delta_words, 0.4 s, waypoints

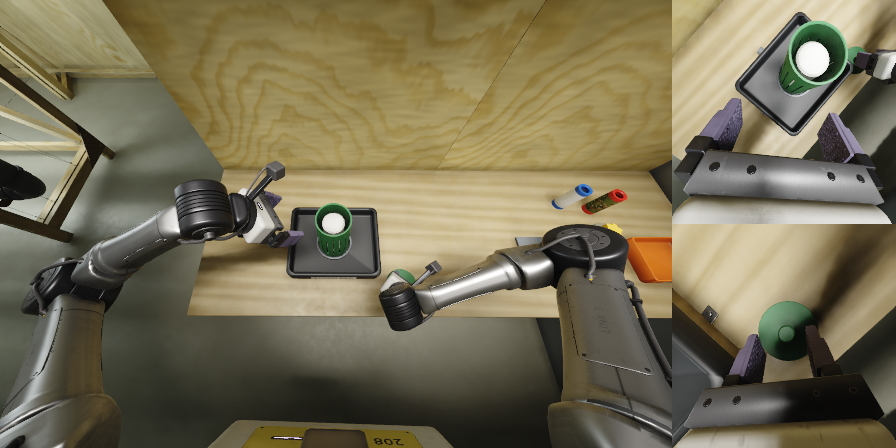R 190 646 103, 32 86 40, 78 0 -62, 51. L -116 447 210, 48 82 30, 53 -1 -85, 94. Base. Head 2 66. Camera 714, 0 91 41, 100 0 0

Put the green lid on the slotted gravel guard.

R right 0 L left 77 up 1 away 2 tipaway 0 B500500500
